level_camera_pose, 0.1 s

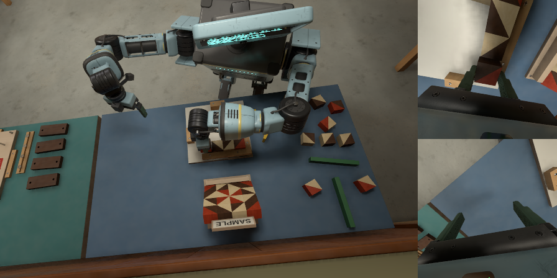R -395 767 460, 0 100 1, 96 0 -27, 110. L -94 858 337, 0 100 0, 9 0 -100, 47. Base. Camera 937, -8 92 39, 100 9 0
R401692365500600501596500473110 L476714334500600500509500400047 B500500500

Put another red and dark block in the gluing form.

L477719334500600500509500400037
